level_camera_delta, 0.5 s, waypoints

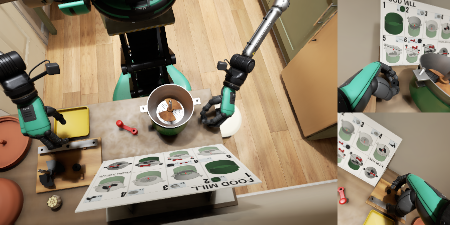R -308 633 184, 17 99 0, 16 -3 -99, 43, tips 15 18 124, 24 76 125, 6 76 125, -10 40 64, -22 39 58. L 131 768 277, -67 72 -20, -27 1 96, 17, tips 14 -32 124, 24 -63 125, 5 -64 124, -10 -43 56, -22 -42 51. Base. Camera 800, 0 93 36, 100 0 0

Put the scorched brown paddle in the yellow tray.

R676482559510495459501t500500500i500500500m500500500r500500502l500500501 L500500500500500500484t500484494i499504499m500512495r500500500l500500500 B500500500
